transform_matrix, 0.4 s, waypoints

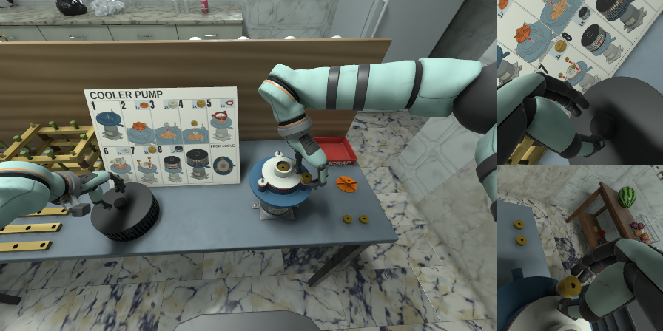R 431 -150 181, 1 0 -100, -80 -60 -1, 31, tips 13 18 104, 20 61 105, 6 62 106. L 440 331 102, 0 0 -100, -99 17 0, 36, tips 13 -15 104, 20 -63 105, 5 -63 105. Base. Head -2 41. Camera 151 -1 551, 65 -3 -76, -4 -100 1
right matrix: 0.603 -0.798 0.005 0.431 -0.798 -0.603 0.002 -0.150 0.002 -0.005 -1.000 0.181; gripper: 0.031; thumb: 0.013 0.018 0.104; index: 0.020 0.061 0.105; middle: 0.006 0.062 0.106
left matrix: -0.171 -0.985 -0.002 0.440 -0.985 0.171 0.000 0.331 0.000 0.002 -1.000 0.102; gripper: 0.036; thumb: 0.013 -0.015 0.104; index: 0.020 -0.063 0.105; middle: 0.005 -0.063 0.105
base: 0.000 0.000 0.000
head: -0.041 0.717

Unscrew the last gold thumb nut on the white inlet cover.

right matrix: -0.225 -0.974 0.002 0.430 -0.974 0.225 -0.003 -0.151 0.002 -0.003 -1.000 0.180; thumb: 0.012 0.018 0.104; index: 0.020 0.060 0.105
left matrix: -0.170 -0.985 0.001 0.440 -0.985 0.170 0.002 0.330 -0.002 -0.001 -1.000 0.103; index: 0.020 -0.064 0.105
base: 0.000 0.001 0.000
